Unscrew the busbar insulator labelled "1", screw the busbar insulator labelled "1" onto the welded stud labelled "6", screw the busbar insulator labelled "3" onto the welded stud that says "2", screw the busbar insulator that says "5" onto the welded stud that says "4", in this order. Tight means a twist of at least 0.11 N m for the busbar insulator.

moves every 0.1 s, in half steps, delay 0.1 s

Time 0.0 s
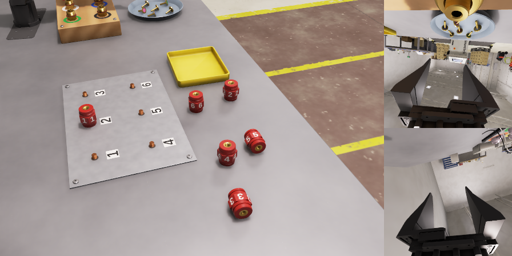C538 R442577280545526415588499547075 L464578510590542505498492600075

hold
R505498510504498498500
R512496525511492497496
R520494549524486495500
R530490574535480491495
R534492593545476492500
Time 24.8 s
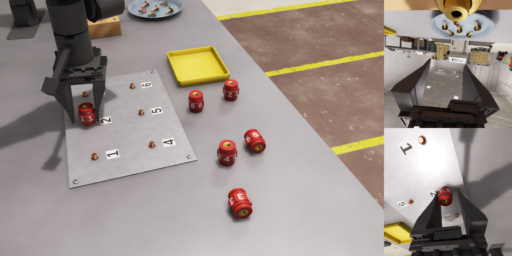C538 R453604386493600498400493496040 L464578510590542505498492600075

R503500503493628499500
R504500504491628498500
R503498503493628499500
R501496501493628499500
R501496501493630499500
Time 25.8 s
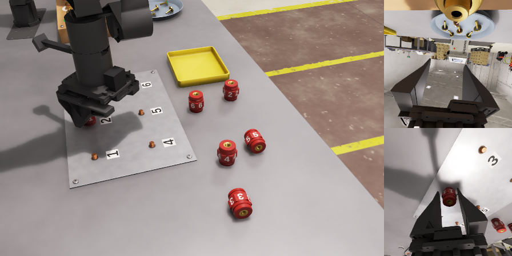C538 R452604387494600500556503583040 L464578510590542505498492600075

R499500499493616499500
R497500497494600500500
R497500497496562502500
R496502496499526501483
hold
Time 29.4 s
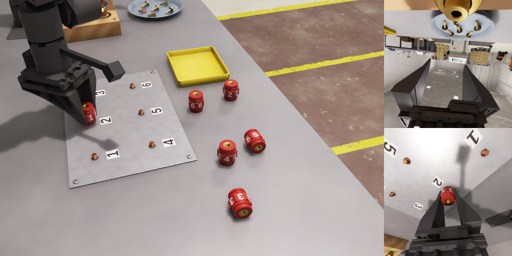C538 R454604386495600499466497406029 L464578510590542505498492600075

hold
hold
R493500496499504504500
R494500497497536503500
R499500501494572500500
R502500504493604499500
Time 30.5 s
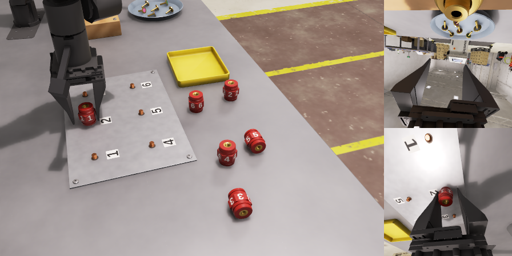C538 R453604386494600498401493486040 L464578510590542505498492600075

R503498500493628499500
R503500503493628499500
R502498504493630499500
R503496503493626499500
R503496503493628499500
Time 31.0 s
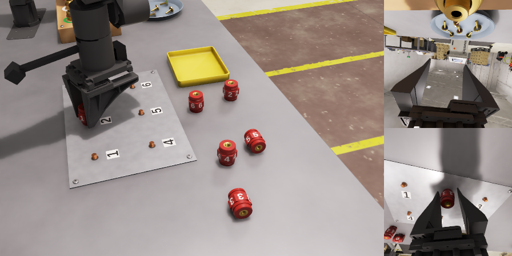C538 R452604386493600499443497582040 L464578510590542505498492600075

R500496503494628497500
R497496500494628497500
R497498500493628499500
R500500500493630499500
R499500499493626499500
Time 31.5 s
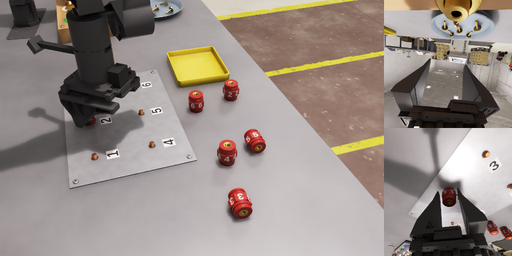C538 R453603387494600500547503588040 L464578510590542505498492600075

R499500499494616500500
R499500499494598500500
R499502499496560502500
R497502497499526501483
R494500497499506501500
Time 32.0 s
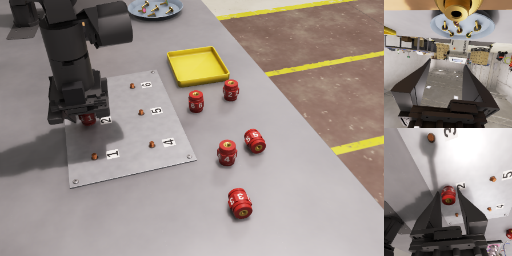C538 R453604387494600501598505520040 L464578510590542505498492600075

hold
R494500497
hold
R494500497499500501492
hold
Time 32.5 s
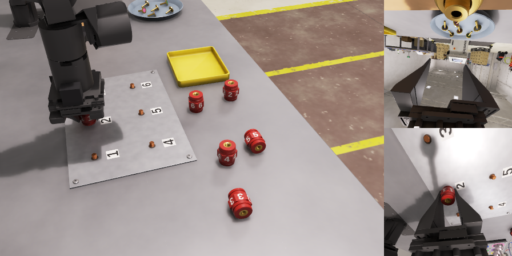C538 R453604387494600501598505518029 L464578510590542505498492600075

hold
R497500497501462501500
R499500499503422503500
R497500500506390503500
R497500497506378503500
R497500497506372503504
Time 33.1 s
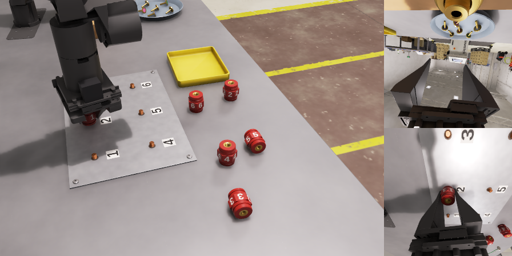C538 R453603387494600501582504557028 L464578510590542505498492600075

R497502497506370503500
R497502497506370503500
R497502497506370503500
R498502496506370503500
R498504496506370503500
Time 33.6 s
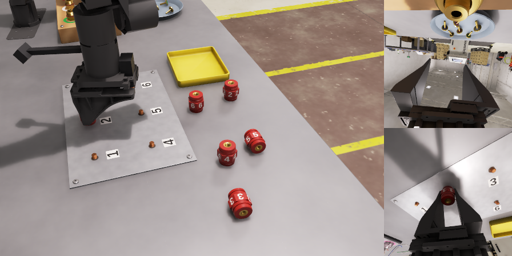C538 R453603387494600500487499599028 L464578510590542505498492600075

R497504494506372503500
R495502493504372504500
R497502494504370501504
R496502496507372501500
R494504497506372503500
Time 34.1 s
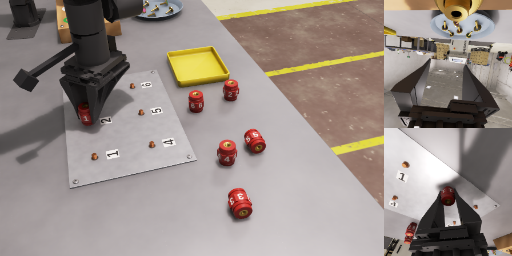C538 R453603386494600499405495532027 L464578510590542505498492600075

R494504497506372503500
R493504496506372503500
R490504496506374503500
R491504495504384504500
R490504493504402504500
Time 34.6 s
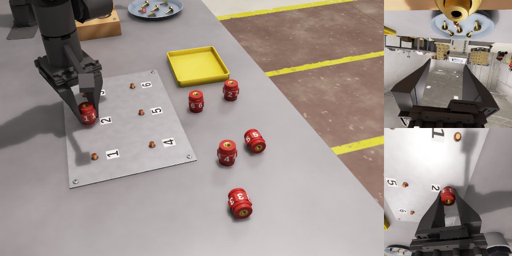C538 R454604386495600499428496431027 L464578510590542505498492600075

R490502493502438504500
R488502495499474504513
hold
hold
R493502493500500503500
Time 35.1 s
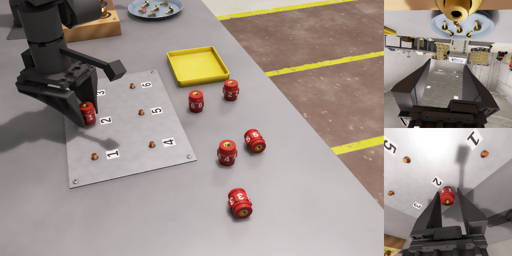C538 R453604386495600498467497406040 L464578510590542505498492600075

R494502495500506503500
R496500499497534500500
R499500501494570500500
R504498504493598499500
R506498503493612499500
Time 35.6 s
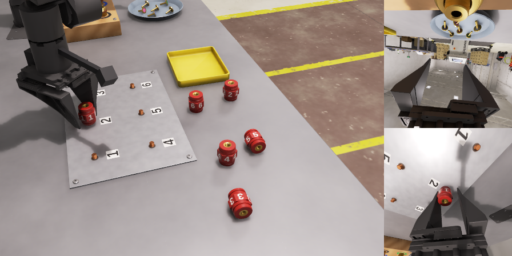C538 R453604386494600498447495416040 L464578510590542505498492600075

R504498501494620497500
R503498503493620496500
R504498501491620498500
R504500504493620499500
R503500503494622497500
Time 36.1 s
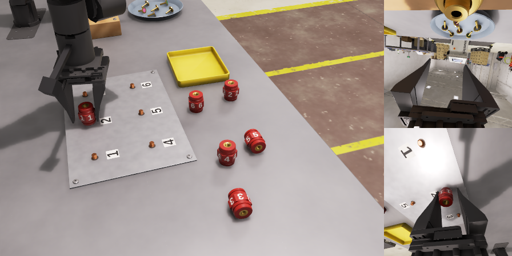C538 R453604386493600498400493499040 L464578510590542505498492600075

R502500504494622497500
R504500504493622499500
R504500504493620499500
R503498503494620497500
R499496501494620497500
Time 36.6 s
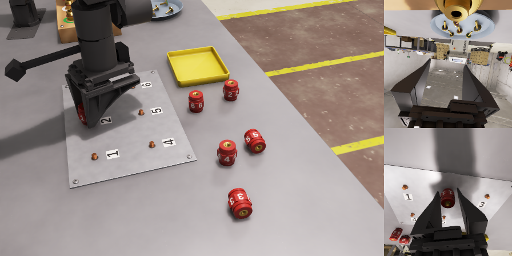C538 R453604386493600499449497586040 L464578510590542505498492600075

R497496500494620497500
R497496500494620497500
R500498500493622499500
R500498500493622499500
R500500500493620499500
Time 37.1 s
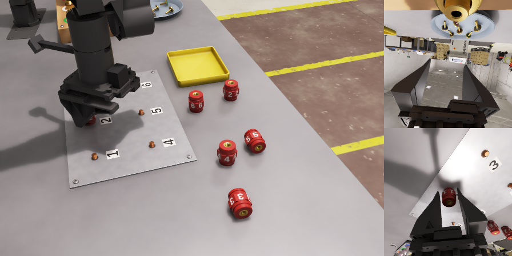C538 R453603387494600500548503588040 L464578510590542505498492600075

R499500499494618500500
R497502497493608502500
R496502496493594502500
R496502496496558502500
R494500497497524500483
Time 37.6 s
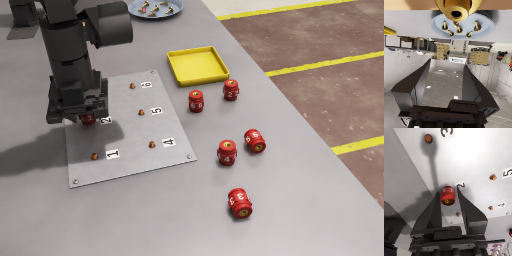C538 R453604387494600500599506512040 L464578510590542505498492600075

hold
hold
R494500500
hold
R494500500500500500495
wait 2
R497500500501464501500
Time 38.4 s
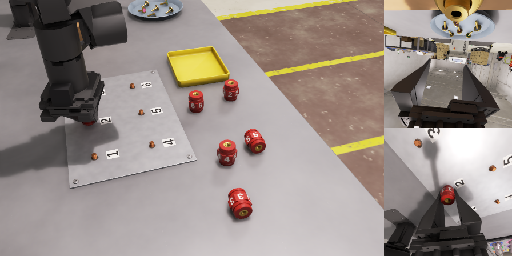C538 R453604387494600500600506501027 L464578510590542505498492600075

R500500500504426501500
R499500501506398503500
R499500501507386501500
R497500500509378502500
R494500500507378504500
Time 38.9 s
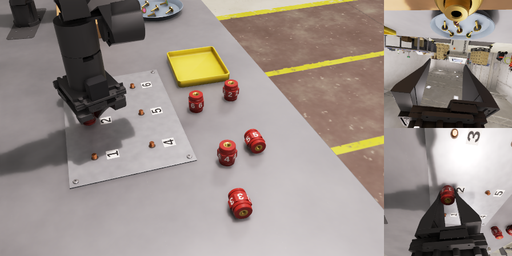C538 R453603387495600500575504566027 L464578510590542505498492600075

R494500500506376503500
R496502499506376503500
R496502499506378503500
R494502497504378504500
R494502497504378504500
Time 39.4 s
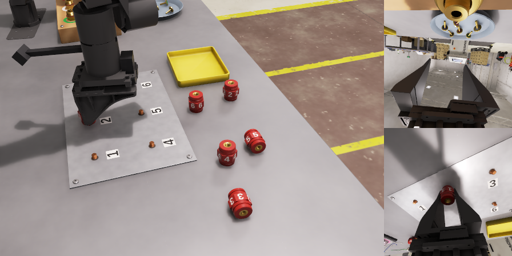C538 R454603387495600500481499598027 L464578510590542505498492600075

R494504497504378504500
R493502496504378504500
R491502492504378504500
R491502492503380503500
R493502493503378503500
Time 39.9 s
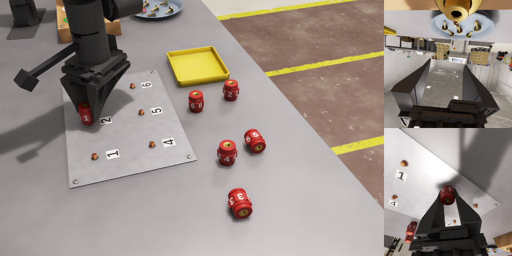C538 R454603387495600500406495533027 L464578510590542505498492600075

R493502493503380503500
R493504493503378503500
R493504493503378503500
R493504493503380503500
R493504493503390503500
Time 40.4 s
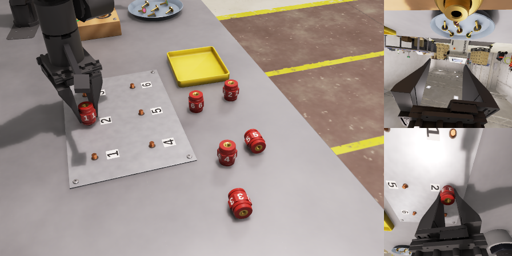C538 R453604387494600499423495436027 L464578510590542505498492600075

R493504493503408503500
R493502493501444501500
R493502493499476501513
hold
R493502493499498501500
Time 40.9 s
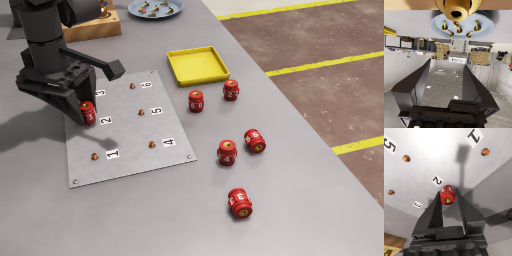C538 R453604387495600499467497406040 L464578510590542505498492600075

R494502495
R497502494499506501500
R500500500497536500500
R502500504494572500500
R506500505493604499500
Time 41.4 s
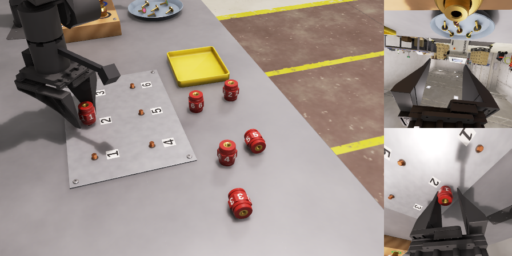C538 R452604386494600498452495412040 L464578510590542505498492600075

R506498503493618496500
R504498501493628496500
R503496500491628498500
R504498498493628499500
R503498500493628499500
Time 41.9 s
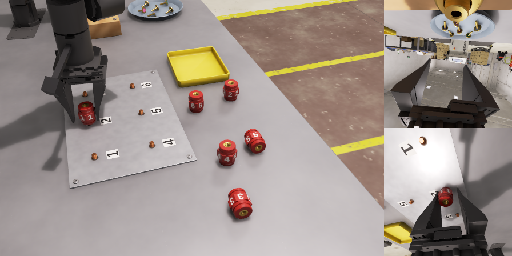C538 R453604386493600498400493497040 L464578510590542505498492600075

R503498503493628499500
R504498504491628498500
R503498503491630498500
R500498503493628499500
R499496501493628499500
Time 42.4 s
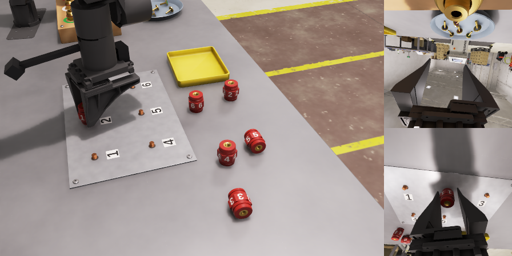C538 R453603386493600499452498588040 L464578510590542505498492600075

R496496499493628499500
R497496497493628499500
R499498499493630499500
R497500500493628499500
R496500499493626499500
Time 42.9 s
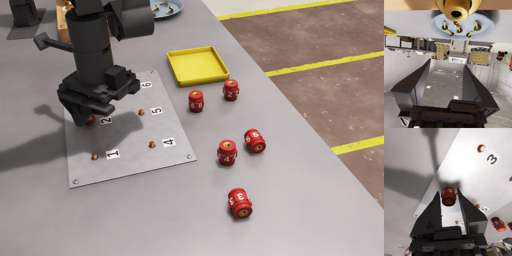C538 R453603387494600500557504582040 L464578510590542505498492600075

R499500499494614500500
R499500499494598500500
R497500497496562502500
R496500496499526501483
hold
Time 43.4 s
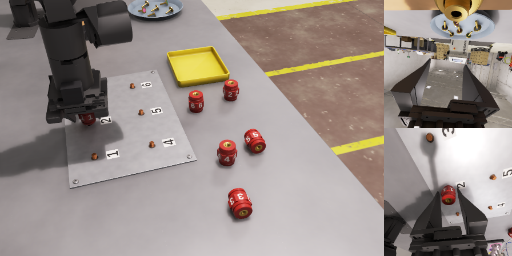C538 R453603387494600500598506519040 L464578510590542505498492600075

hold
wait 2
R493500499499502501495
hold
hold
R496500499501464501500
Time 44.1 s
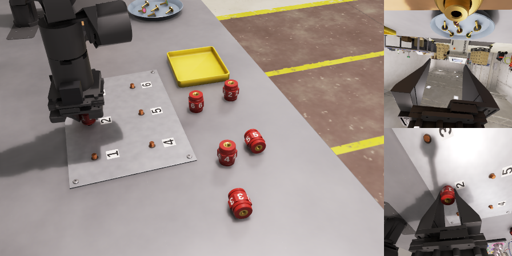C538 R453603387494600500598506518027 L464578510590542505498492600075

R497500500504424501500
R497500500506392503500
R496500499507378504500
R496500499506370503500
R496502499506370503500
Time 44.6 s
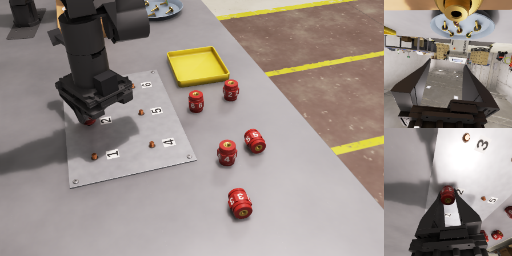C538 R453603387494600501560503580027 L464578510590542505498492600075

R496502499506370503500
R494504497507370504500
R494504497506370503500
R494504497504370504500
R493504496504370504500
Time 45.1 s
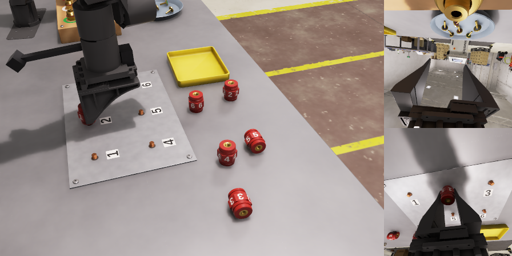C538 R454603387495600500456498590027 L464578510590542505498492600075

R491504495504370504500
R493506493504370504500
R493504493504372504500
R491506492503372503500
R491506495504370501500
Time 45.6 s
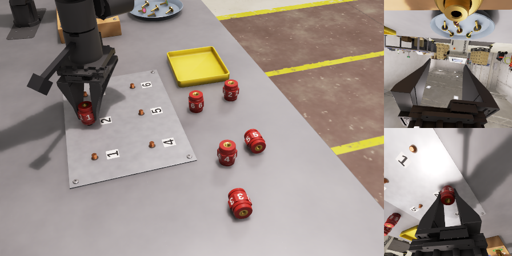C538 R454603387494600500400494500027 L464578510590542505498492600075

R491506495506372503500
R493506493504372504500
R493506493503384503500
R491504495503402503500
R493498496501440501500
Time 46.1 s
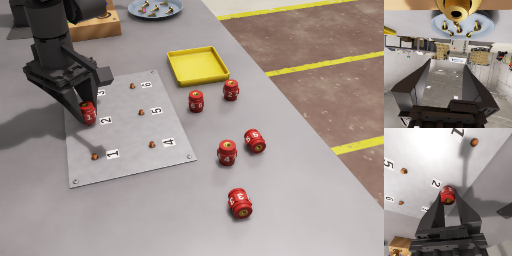C538 R454604387494600499450497413027 L464578510590542505498492600075

R496490499500474500500
R497486500
R500482500
R504484504503500500500
hold
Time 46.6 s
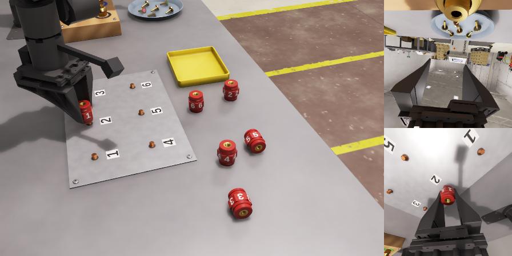C538 R453602386493600497467495406027 L464578510590542505498492600075

hold
hold
R506478505
R507464510
R514458526501498499500
R522460544500498500500
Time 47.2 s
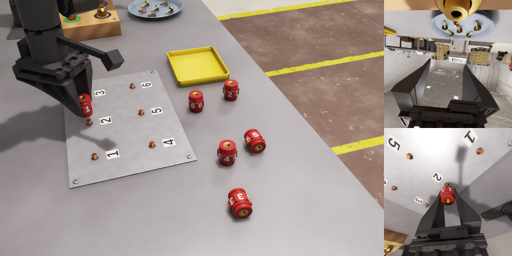C538 R453598387493600498467496406027 L464578510590542505498492600075

R535472568
R545484584500496500500
R551494593500494500500
R549498591500494500500
R542506582
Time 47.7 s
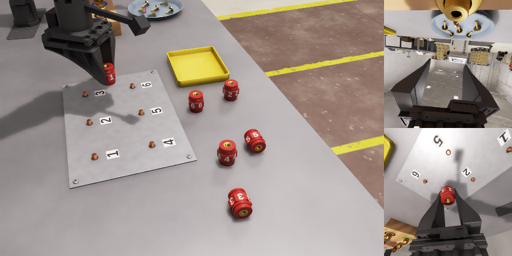C538 R463594405493600498470496405027 L464578510590542505498492600075

R532514565500498500500
R522518542500498500500
R514516521
R506510511
R505504510
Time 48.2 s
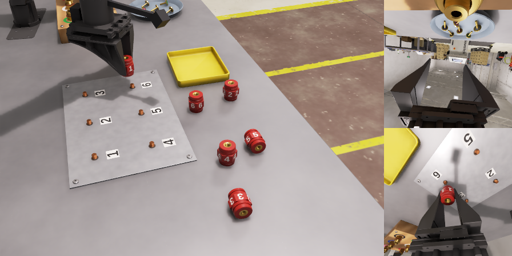C538 R468597415493600497472495404027 L464578510590542505498492600075

hold
hold
R507510510503498497500
R510520509503496497500
R509530508503496497500
R503534503501496499500
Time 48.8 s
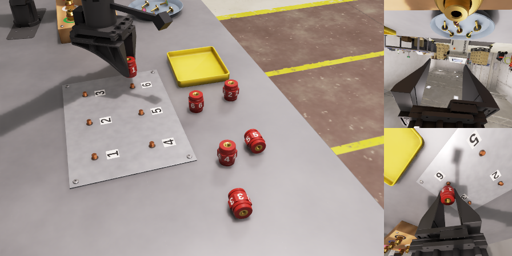C538 R470599417495600499473498404027 L464578510590542505498492600075

R501530499
R500524497
R499520499
R500518497
R501514496
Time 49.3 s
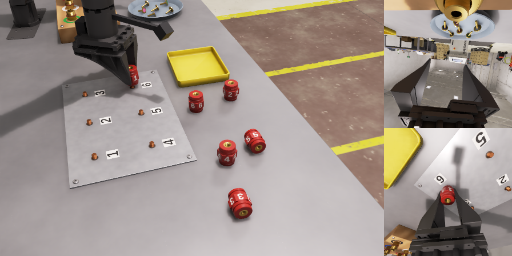C538 R470603417495600500474499404027 L464578510590542505498492600075

R500516497
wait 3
R500514497
R500514494
R501512493500500500500
R501510493
R501510493500498500500
R502508491
hold
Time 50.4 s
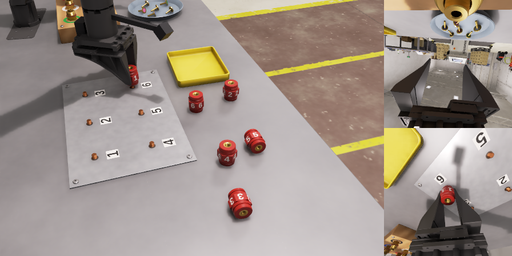C538 R470603417496600501474500403027 L464578510590542505498492600075

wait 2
R501506493
hold
R500504492500500500500
R498502490
hold
R498500490500502500500
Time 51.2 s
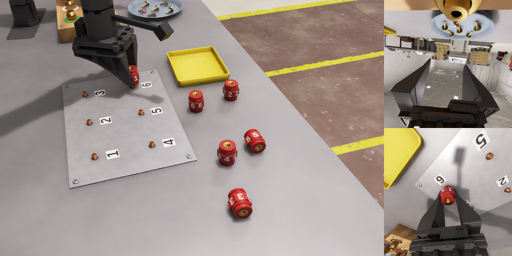C538 R470603416496600501475500403027 L464578510590542505498492600075

R497500489
hold
R497500489
hold
hold
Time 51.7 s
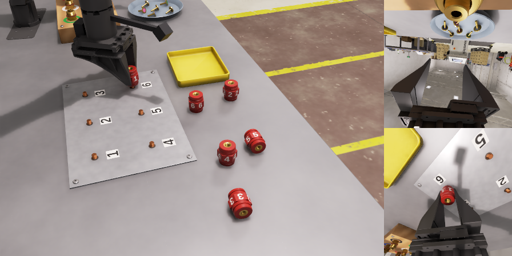C538 R470603416497600501474500403027 L464578510590542505498492600075

R503484503504500498500
R507472510506498497500
R509478508501500499500
R507492504496504502500
R507506501
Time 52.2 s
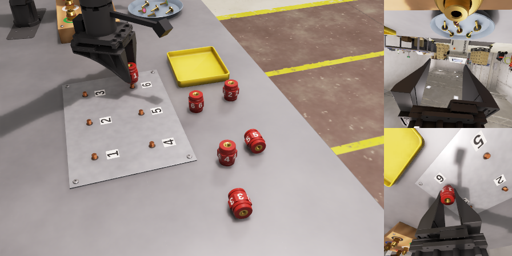C538 R470601416496600501475501403027 L464578510590542505498492600075

R506516500496504502500
R503518500
R501518499
R501514499
R503516497
hold
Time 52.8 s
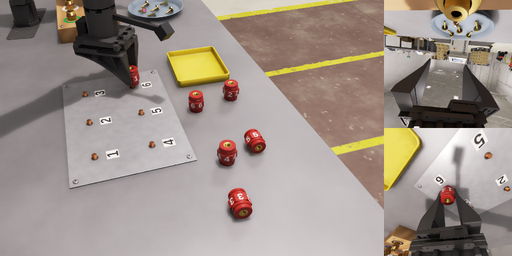C538 R470603416495600500473498404027 L464578510590542505498492600075

hold
R501514496
hold
R498512496
R500510494
R501508493499500499500
hold
R498508493500500500500
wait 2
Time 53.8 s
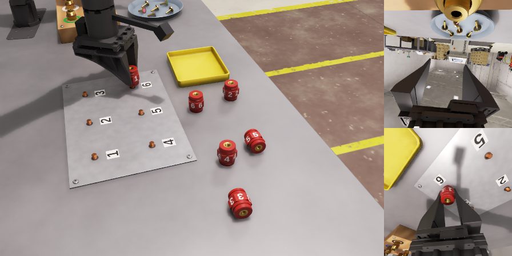C538 R470603416496600501473500404027 L464578510590542505498492600075

R504492498501500499500
R509478502503500497500
R507476501
R507480504
R507492504
R509500502503500497500
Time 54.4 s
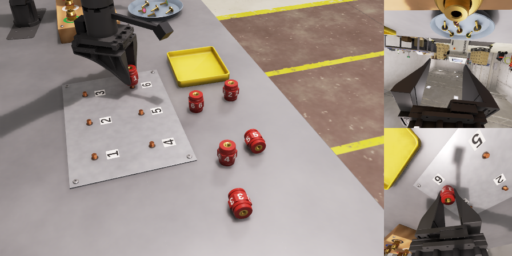C538 R470602416495600500473499404027 L464578510590542505498492600075

R506508500
R503512500
R501514499
R501512496
R498512496
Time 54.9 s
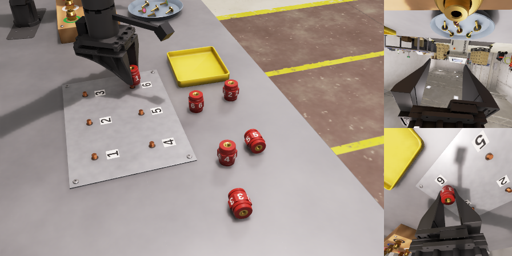C538 R471603417497600502473501404027 L464578510590542505498492600075

R498512496
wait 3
R497510494
R497508494
R497506492
R497506492499500499500
R494504492
R495502490500500500500
R495502487
R493500490
